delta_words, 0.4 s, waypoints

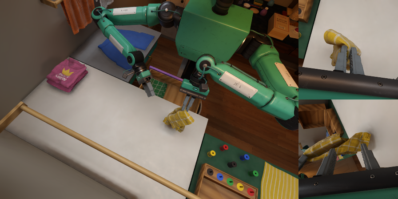R 72 704 432, 44 47 -77, -24 88 41, 50. L 218 602 305, -19 84 -51, -93 1 36, 8. Base. Camera 1664, 8 87 49, 100 -9 0

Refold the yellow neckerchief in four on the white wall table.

R right 0 L left 70 down 124 near 74 tipaway 1 ccw 4 close 2 B500500500
